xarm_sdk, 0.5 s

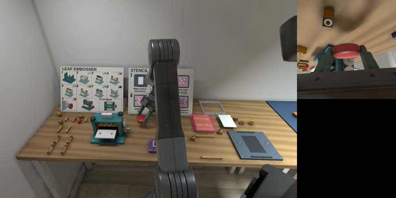R 483 -200 63, 4 62 -79, -100 6 0, 54. Base. Camera -102 252 693, 63 -54 -56, -65 -76 0
arm.set_servo_cartesian([483.3, -200.3, 62.7, -179.8, 38.2, -93.2])
arm.set_gripper_position(420)
base.move(0.0, 0.0, 0.0)

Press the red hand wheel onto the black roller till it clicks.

arm.set_servo_cartesian([479.4, -202.1, 94.9, -179.9, 26.8, -74.2])
arm.set_gripper_position(344)
base.move(-0.1, 0.0, 0.0)
